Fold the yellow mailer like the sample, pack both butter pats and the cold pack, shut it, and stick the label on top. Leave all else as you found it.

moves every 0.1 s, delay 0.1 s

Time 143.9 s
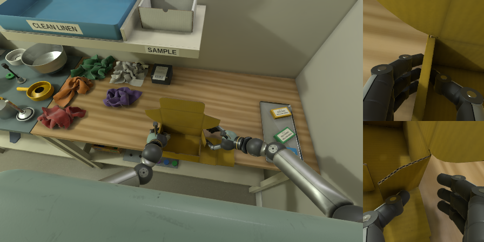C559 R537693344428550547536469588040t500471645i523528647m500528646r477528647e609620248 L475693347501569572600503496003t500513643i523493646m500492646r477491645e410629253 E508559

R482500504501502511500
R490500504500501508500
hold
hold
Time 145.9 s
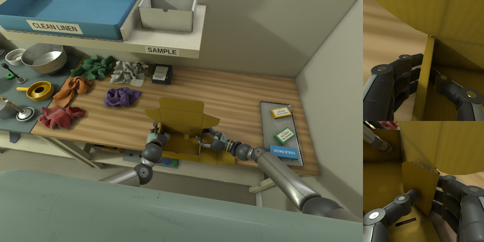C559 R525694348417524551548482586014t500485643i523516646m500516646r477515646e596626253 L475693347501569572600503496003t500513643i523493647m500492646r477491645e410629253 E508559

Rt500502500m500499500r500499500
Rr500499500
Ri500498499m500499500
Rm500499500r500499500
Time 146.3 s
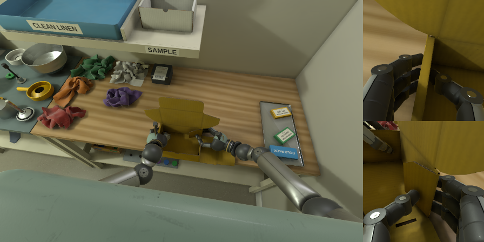C559 R525694348417524551548482586012t500486643i523515646m500515645r477514646e596626253 L475693347501569572600503496003t500513643i523493647m500492646r477491645e410629253 E508559

Rm500499500r500499500
Rt500502499m500499500r500498500
Ri500498500
Rm500499500
hold
Rt500502500i500497499
hold
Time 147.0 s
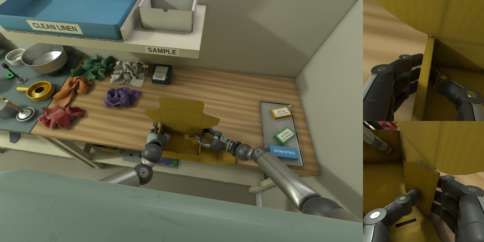C559 R525694348417524551548482586010t500486643i523515646m500514645r477512646e596626253 L475693347501569572600503496003t500513643i523493647m500492646r477491645e410629253 E508559

Rt500503499m500499500r500499500
Rt500504499i500497499m500498500
R500500501t500505499i500496499r500498500
hold
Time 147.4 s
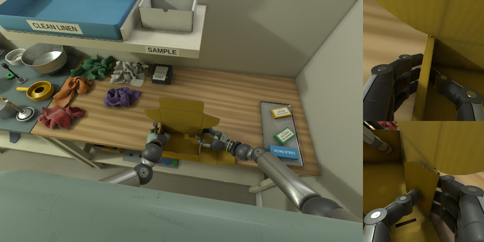C559 R525694348417524551548482586009t500487643i523514646m500513646r477512646e596626253 L475693347501569572600503496003t500514643i523493647m500492646r477491645e410629253 E508559

R500500501
Rt500504498i500496499m500498499r500498499
Ri500496499
Rm500498500
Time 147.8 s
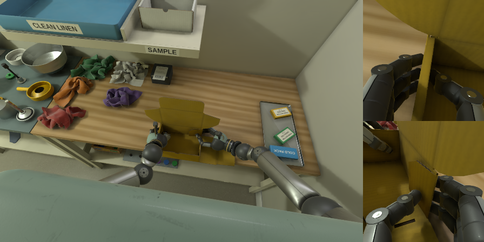C559 R525694348417524551548482586005t500489643i523512646m500512645r477510645e596626253 L475693347500569572600503496003t500514643i523493647m500492646r477491645e411629253 E508559

Rt500504499i500496499m500498500
Rt500506498i500495499m500497500r500498500
Rt500507497i500494498m500496499r500497499
Rt500509497r500496499
Rt500510495i500493497m500495498r500496498
Rt500511495i500492497r500495498
Rt500510495
Rt500508497i500494498r500496499
R500499500500500499500t500503499i500498500m500498500r500499500
R500499500500499497500t500499500i500501500m500501500r500501500
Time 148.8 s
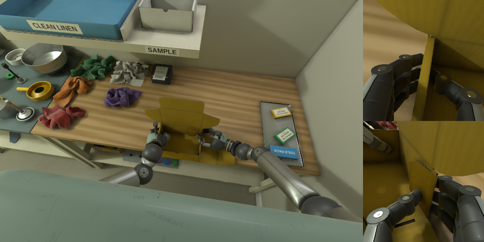C559 R525694348417524551548482586003t500490643i523512646m500510645r477509645e596626253 L475693347500569572600503496003t500514643i523493647m500492646r477491645e411629253 E508559

R501499499500499496500
R502498499500499496500t500499500i500501500m500501500r500501500
R502498498500499495500i500501500m500501500r500501500
R503498498500499495500t500498500i500503500m500503500r500503500
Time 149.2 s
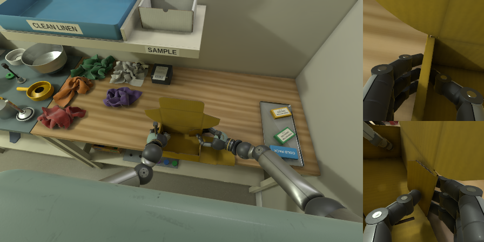C559 R526694348418529550546480587007t500488644i523514647m500512646r477510646e598626253 L475693347500569572600503496003t500514643i523493647m500492646r477491645e411629253 E508559

R504498498501499495500t500492500i500507499m500508500r500508500
R504498498501499494500t500486500i500511499m500513500r500512500
R503498498500500494500t500482500i500512500m500513500r500514501
R503498498500500494500t500479500i500512501m500512501r500514501
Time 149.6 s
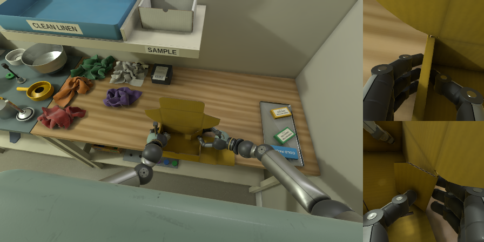C559 R528693347420535549543475587025t500479644i523522646m500522646r477519646e601624251 L475693347500569572600503496003t500514643i523493647m500492646r477491645e410629253 E508559

R505498498500499493500t500478499i500511500m500511500r500513500
R508498497500499492500t500484499m500508500r500509500
R516497494501499490500t500497501i500504500
R524494490501499488500t500504501 L499506499
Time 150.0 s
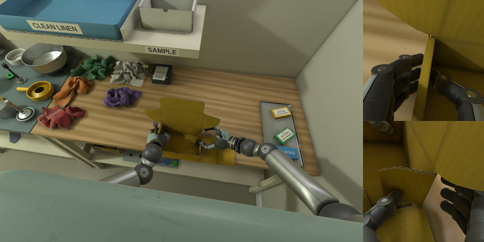C559 R531693346424544548539471587059t500457643i523534646m500534646r477533646e604623249 L475693347500569572600503496003t500514643i523493647m500492646r477491645e411629253 E508559

R530491482501502486500t500506501e530484477
R530489473502506483500
R527488464503509480500
R522487462505510478500
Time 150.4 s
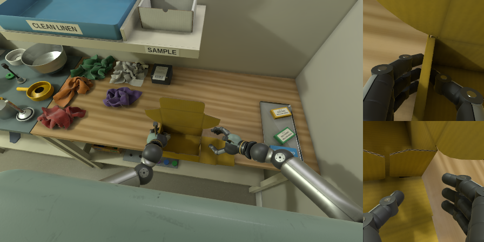C559 R544689337439559554535460584055t500462645i523535647m500535646r477534646e616617238 L475693347500569572600504496003t500514643i523493647m500492646r477491645e410629253 E508559

R517490461505511476500
R512494463505511476500
R507501466505512476500
R502506469505512476500e467521465
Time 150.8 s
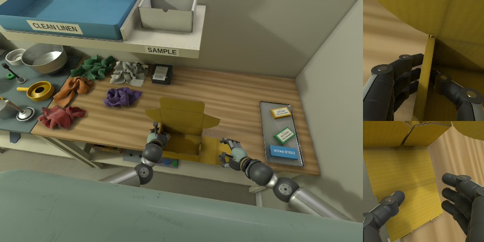C559 R552686321472570566531442575054t500463645i523535647m500535646r477534646e622611220 L475693348500569572600504496003t500514643i523493647m500492646r477491645e410629254 E508559

R499510470504512476500e446531461
R499513472504511477500e432533462 Lt500486494i500508496r500515493
R501518476503510479500e437526474
R502522483502508483500
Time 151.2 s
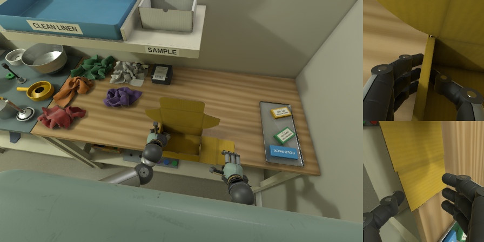C559 R554690308507570571522429567054t500463645i523535647m500535646r477534646e603622204 L475693348500569572600503496003t500514643i523493646m500492646r477491645e411629254 E508559

R504524493502505489500
R505523500501502495500
R503516502501501498500
hold
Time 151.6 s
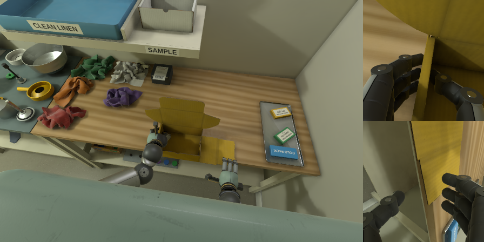C559 R557700305521566572515425565054t500463645i523535647m500535646r477534646e590627202 L475693348500569572600503496003t500514643i523493646m500492646r477491645e411629254 E508559

R499500501
hold
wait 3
R500501501
hold
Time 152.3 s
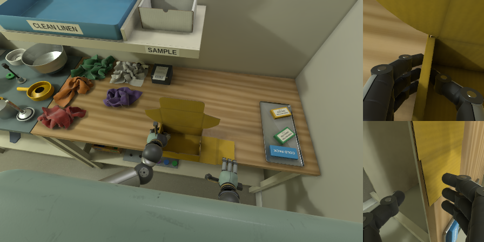C559 R557700305521566572515425564054t500463645i523535647m500535646r477534646e589627202 L475693348500569572600503496003t500514643i523493646m500492646r477491645e411629254 E508559

hold
hold
R501499507 L499507499
R502499514
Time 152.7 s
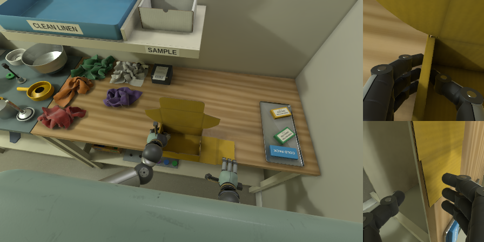C559 R557701306521566572515425564054t500463645i523535647m500535646r477534646e589628203 L475693348500569572600503496003t500514643i523493646m500492646r477491645e411629254 E508559

R504498520500501501500 L499508499
R504496521500501502500 L499509499
R505488518501503507500 Lt500484493i500510496m500510496r500509497
R506481511501506513500 L499509499
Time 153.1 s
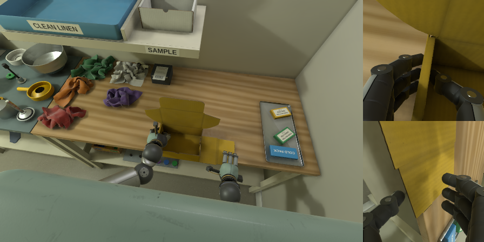C559 R558699314521566572518425564054t500463645i523535647m500535646r477534646e589629207 L475694348500569572600503496003t500514643i523493646m500492646r477491645e411629254 E508559

R506475504502508518500e519491492
R504472500503509521500e522488488
R502472500503510522500e519487487
R499473500502511523500e516487488
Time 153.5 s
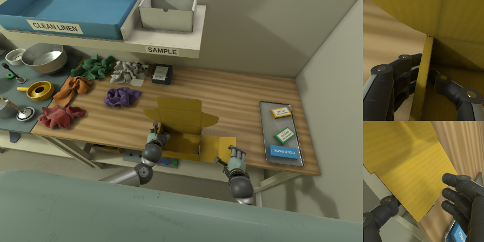C559 R560688316511568572547432557054t500463645i523535647m500535646r477534646e596625204 L475693348501569572600503496003t500513643i523492647m500492646r477491646e411629254 E508559

R496474501501511523500
R493475502499511522500t500501500
R488475504497513521500
R484475507494515520500
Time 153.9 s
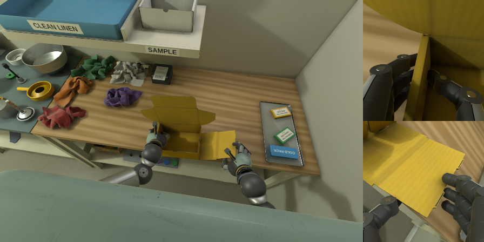C559 R558677316500570571575453547055t500463645i523535647m500535646r477534646e601621200 L474694348500569573600503497003t500512642i523490647m500491647r477491645e411629254 E508559

R478477508492517519500
R475480509491517517500
R471483510492517515500t500500501i500499500
R468487510492517514500i500498500e469521536
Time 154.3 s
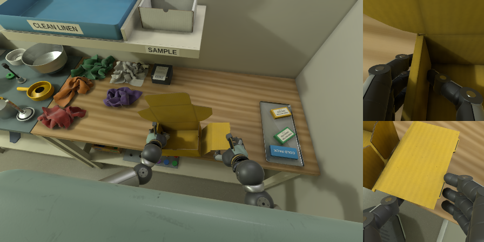C559 R549668319497577564593479530054t500464645i523536647m500535646r477534646e592626202 L475694348501568573600502496003t500512642i523489648m500491647r477493645e410629254 E508559

R468493509494517513500e478518548
R471498509496518511500e479515551
R473502508498519509500e468512542
R474505508500519508500e450509522
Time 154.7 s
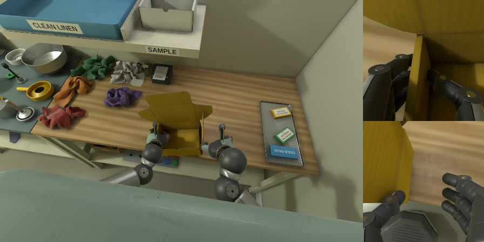C559 R536665322498581559600499505054t500464646i523535647m500535646r477534646e580634218 L475694348500568573600503497003t500512642i523488648m500491647r477494645e411630253 E508559

R477510510503516505500e454505505
R480513512505510501500t500498499
R481516515507505498500t500493500
R483519518509502496500t500487502
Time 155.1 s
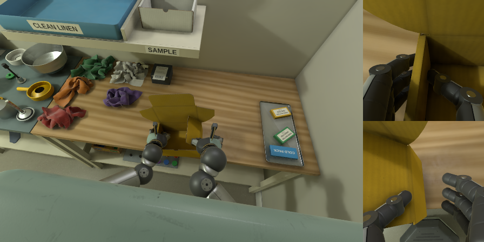C559 R528668327505578563599506485043t500474643i523535647m500535646r477534646e565636223 L475694348501568573600503497003t500512643i523490648m500491647r477492645e411629254 E508559

R486520518508500497500t500485502 Lt500485493i500511495r500510496
R490520516506499499500t500487501
R495521515503500501500t500490501 Li500508496m500511495r500513495
R498522514499500504500e505500507
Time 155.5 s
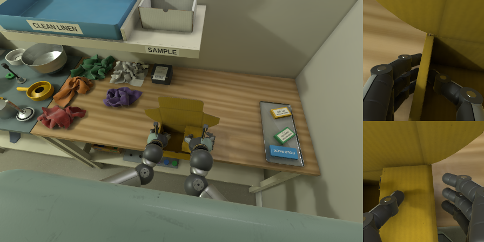C559 R523676334508571570599504485057t500461645i523535647m500535646r477534646e563636224 L475694348500569573600503496003t500512643i523492647m500491647r477490646e411630254 E508559

R499520513497499506500
R501519511496499507500t500499500
R502519509495499506500t500502500 Li500511495r500510496
R502518508496499506500t500497500
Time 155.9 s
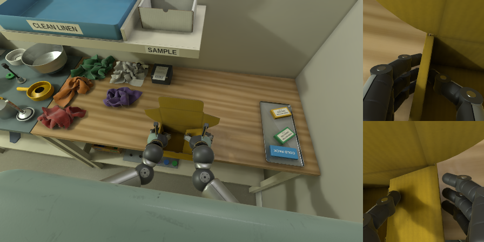C559 R523685339501574567598513485061t500456645i523535647m500535646r477534646e565637226 L475694348500569573600503496003t500513643i523492647m500491647r477490646e411630254 E508559

R501516506497499505500t500505500i500497500m500497500r500497500
R501513503497500504500
R500508502498500503500e501500501
Rt500506500i500497500m500497500r500495500e503500501
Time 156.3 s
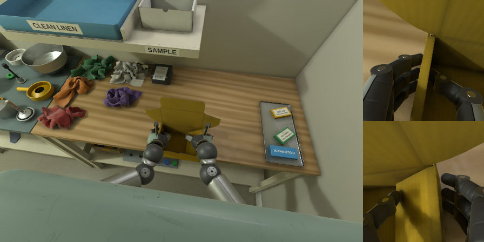C559 R523692342495577563597519485057t500458645i523533647m500533646r477535646e563637226 L475694348500569572600504497003t500513643i523493646m500491647r477490646e411630254 E508559

Rt500506499i500496499m500496499r500493499
Rt500507499i500496499m500495499r500492499
R499500500t500508498i500496499m500495499
Rt500506499i500497500m500496500
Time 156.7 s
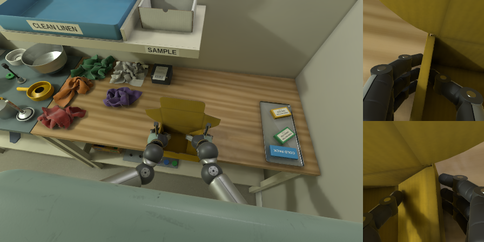C559 R523692342494577563597519485052t500462645i523530646m500531646r477533646e564637226 L475694348500569572600504497003t500513643i523493646m500491647r477490646e412630254 E508559

Rt500504500i500498500m500497500r500494500
Rt500501500i500500501m500498500r500495500
R498500500500500499500t500506500i500497500m500495500r500490499
R499499500500500498500t500510498i500495499m500493499r500488498
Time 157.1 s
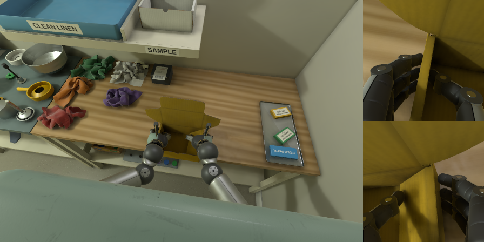C559 R523692342495577563597519485050t500463645i523529646m500531646r477533647e564637226 L475694348500569572600504497003t500513643i523493646m500491647r477490646e411630254 E508559

R499498501500500497500t500512498i500493499m500491499r500487498
R499498501501500495500t500513497i500493498m500490498r500486497
R499498501501500495500t500512498i500492498m500490498r500486497
R499497500500500495500t500511498i500491498m500489498r500485497
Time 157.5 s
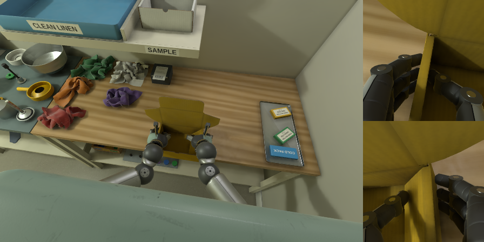C559 R524692342500578563598513484036t500472643i523523645m500525646r477526646e564637228 L475694348500569572600503496003t500513643i523493646m500491647r477490646e411630254 E508559

R499497500500500495500t500510498i500491499m500489498r500486498
R499497500500500495500t500510498i500491499m500489498r500486498
R499497500500500494500t500511497i500491498m500489498r500486497
R498497501501500494500t500511497i500491498m500489498r500486497
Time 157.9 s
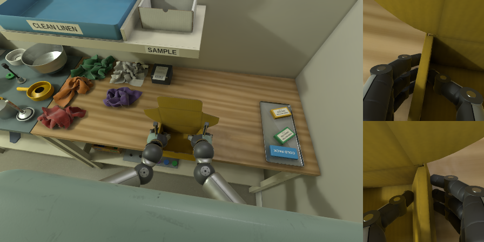C559 R526691342506578563599505484021t500479643i523517645m500518645r477519645e565637231 L475694348501569572600503496003t500512642i523492647m500491647r477490646e411629254 E508559

R498497501501500495500t500512496i500490497m500489497r500487496
R499497500500500496500t500513496r500487496
R500497500500500496500t500515495i500490497m500489496r500487496
R501498500t500516495i500489497
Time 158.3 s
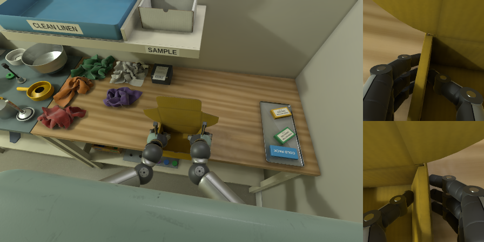C559 R526690342511577563599498484019t500479643i523515645m500516646r477516645e564637234 L475694348501569572600503496003t500512642i523492647m500491647r477490646e411629254 E508559

R502498500501500499500t500517494m500489496r500487496
R503499500501500499500
R504499500t500519493i500489495m500489496r500487495
R504499500501500499500t500520493i500488495m500488496r500487495
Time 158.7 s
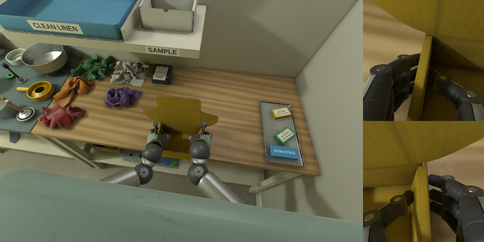C559 R527690342512576564599497484018t500479643i523514646m500514645r477514646e565637234 L475694348501569573600503496003t500512642i523492647m500491647r477490646e411629253 E508559

R505499500
Rt500521492
R505499500
Li500513494
R505500500
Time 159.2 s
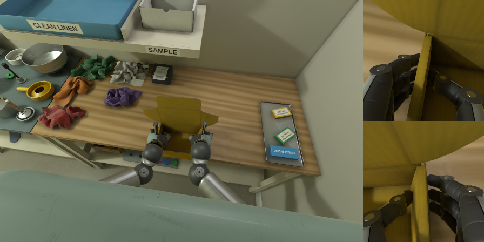C559 R527690341512576564599497485018t500478644i523513645m500513646r477513645e566637234 L475694348501569573600503496003t500512642i523492647m500491646r477491646e411629253 E508559

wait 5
R505499500501501501500
R505499499501501504500
R505500500501501506500
R505500500502501507500e508500490
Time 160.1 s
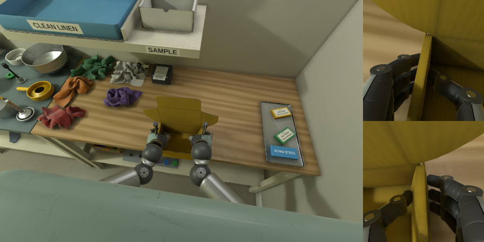C559 R527689341510576565599500485017t500478644i523512645m500513646r477513645e566637232 L475694348501569573600503496003t500512642i523492647m500491646r477491646e411629253 E508559

R504499500502501507500i500492497m500491496
R504499500502501507500
R504501500502500507500
R503501500501500507500t500522491i500493498m500490496r500486495
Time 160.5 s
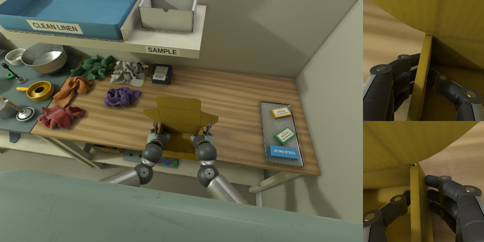C559 R528690341503575566598510484015t500479644i523509644m500511645r477513645e568636228 L475694348501569573600503496003t500512642i523492647m500491646r477491646e411629253 E508559

R502501500501501507500
R502501500502501507500
R501501499502500506500t500519492i500494498m500490496r500485494
R500500499501500505500i500495498m500490496r500484494 Li500511495
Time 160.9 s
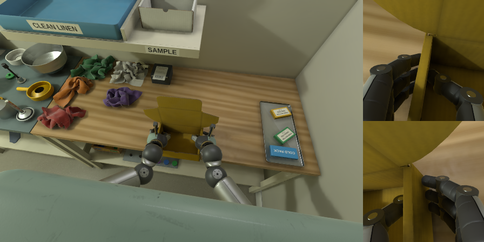C559 R528691342496574567597519484006t500485642i523506644m500508644r477511645e569636224 L475694348501569573600503496003t500512642i523492647m500491646r477490646e411629253 E508559

R499500500
R499499500501501502500m500491497
Rt500517493i500497499
hold
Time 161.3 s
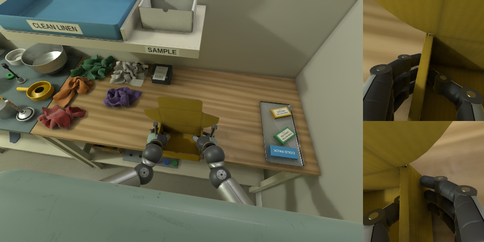C559 R528691341493574567596523485005t500485643i523504643m500507644r477511645e569636222 L475694348500569573600503496003t500512642i523492647m500491647r477490646e411629254 E508559

hold
R498500501500500499500
R498500501500500497500t500514494i500499500m500492497
R498500501500501495500m500493497r500485495
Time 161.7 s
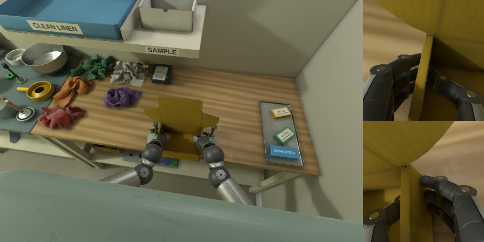C559 R528691341494574567596521485005t500485643i523504644m500508645r477511645e569636223 L475694348500569573600503496003t500512642i523492647m500491647r477490646e411629254 E508559

R497501501500501493500t500512495i500499500r500486495
R497501501500500492500r500487495
R497501500500500492500t500511495
R497501500500500492500t500510496r500488495e497500512
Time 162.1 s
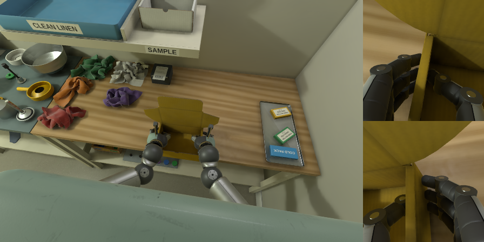C559 R528691342502574567598511484005t500485643i523506645m500508645r477510645e568636226 L475694348500569573600503497003t500512642i523492647m500491647r477490646e411630254 E508559

R497501500500500492500m500494497
R497501500500500493500i500496498r500490496
R497501500500500494500
R498501500499500496500
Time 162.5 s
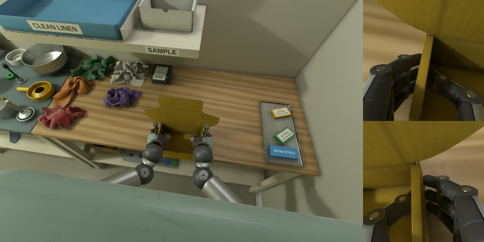C559 R528692342511573567599500484005t500485643i523508645m500508645r477508645e566637231 L475694348500569573600503497003t500512642i523492647m500491647r477490646e411630254 E508559

R498501500499500497500
hold
hold
R498500500
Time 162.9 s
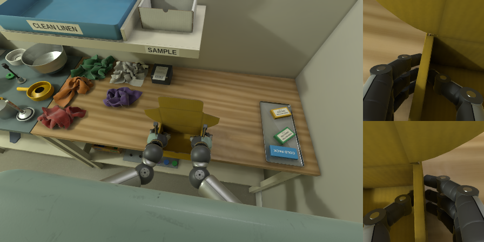C559 R528692342513573567599497484005t500486643i523508645m500508645r477508645e565637232 L475694348500569573600504497003t500512642i523492647m500491647r477490646e411630254 E508559

R498496500e500496502 L499502498e497494500
R498489500e501488502 L499495498e497487500
R499484500i500492497m500492497r500490496e500483501 L499488498e498483499
R500485498e499485500 L500485498e499484499
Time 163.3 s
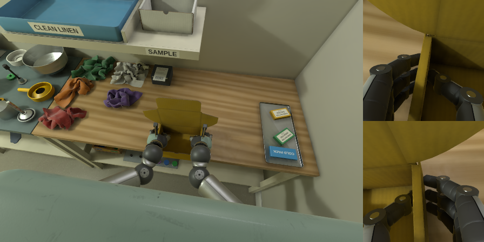C559 R528692341513573567599496484005t500485643i523508645m500508645r477508645e565638232 L475696347500570572600504496003t500512643i523492647m500491647r477490646e411630253 E508559

R500492497e499492500 L501492497e499492500
Rt500506498i500496499m500495498r500492497
Rt500507498m500494498
Rt500509497i500494498m500493497r500491496
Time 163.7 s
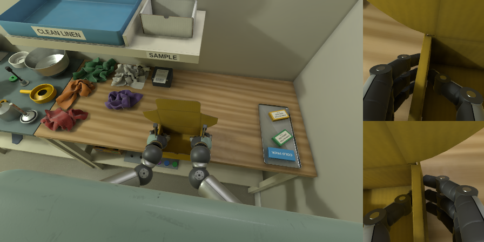C559 R528692341513573567599496484005t500485644i523507645m500508645r477508645e565637232 L475696347501569572600503496003t500512643i523491647m500491647r477490646e411629253 E508559

R500499500t500511496i500493497m500492497r500490496
hold
Rt500512495i500493497m500491496r500489495 B500492506
B501477518
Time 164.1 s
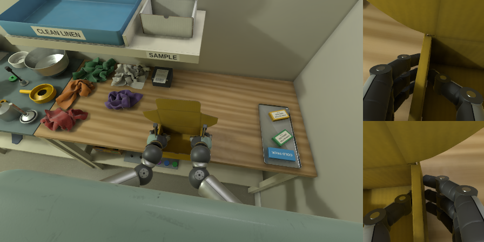C559 R528692341513573567599496484005t500485644i523507645m500507645r477508645e565637232 L475696347501569572600503496003t500512643i523491647m500491647r477490646e411629253 E508559

B502461531
B502452538
B502449540
Rt500510497i500494498m500493497r500490496 B502453537
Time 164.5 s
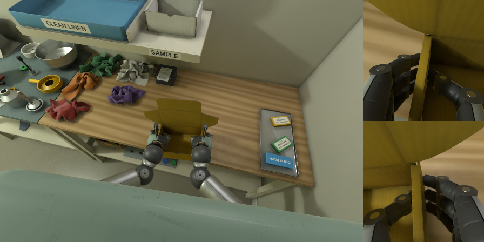C559 R529692341513573567599496484005t500485644i523507645m500507645r477508645e564637231 L476696347501569572600504496003t500512643i523491647m500491647r477491646e410629255 E508559

Rt500507498i500495499m500494498r500491497 B502464529
Rt500509497i500494498m500493497r500491496 B501482515
Rt500511495i500493497m500492496r500490495
Rt500513495r500489495 L495500500
